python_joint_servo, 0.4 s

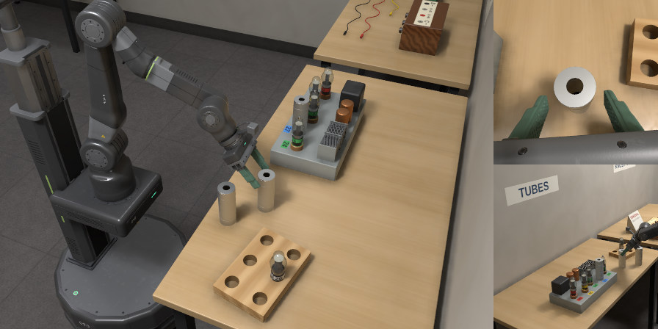R joints -12 18 100 -12 26 17, 584 22 122, 60 3 -80, 5 -100 0, 68. Torso joints 296. Base. Camera 939 -892 1029, -30 69 -66, 92 39 -1
arm.servo_j([-0.201, 0.309, 1.747, -0.205, 0.452, 0.301])
arm.gripper.move(0.068)
torso.move(0.296)
base.move(0.000, 0.000, 0.000)

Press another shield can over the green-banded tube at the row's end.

arm.servo_j([-0.192, 0.376, 1.728, -0.218, 0.400, 0.311])
